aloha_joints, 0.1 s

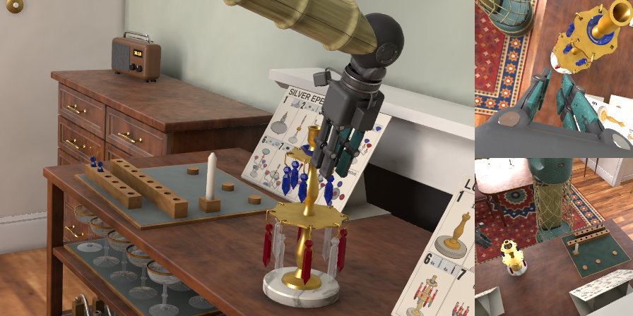R joints 130 70 28 78 129 73 -100, 689 -682 307, -1 34 -94, 100 1 -1, 22. Torso joints 847. Base. Camera -110 -1728 657, 49 83 -26, 87 -49 7
[2.264, 1.229, 0.497, 1.364, 2.245, 1.271, -1.739, 0.20, 0.847, 0.000, 0.000, 0.000]

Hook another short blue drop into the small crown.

[2.404, 1.346, 0.437, 1.534, 2.120, 1.243, -1.540, 0.20, 0.847, 0.000, 0.000, 0.000]
